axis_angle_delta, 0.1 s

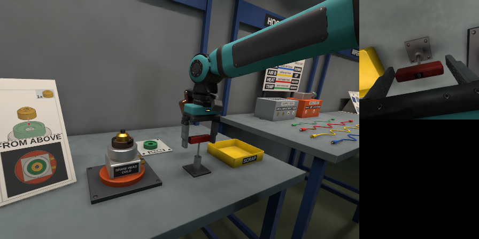R 489 198 104, 0 0 -100, -29 96 0, 100. Camera -12 402 306, 94 -25 -24, -24 -97 7

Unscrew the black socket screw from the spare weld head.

position: 0.0 0.0 0.2; rotation: 0.55 -0.84 0.02 0.1
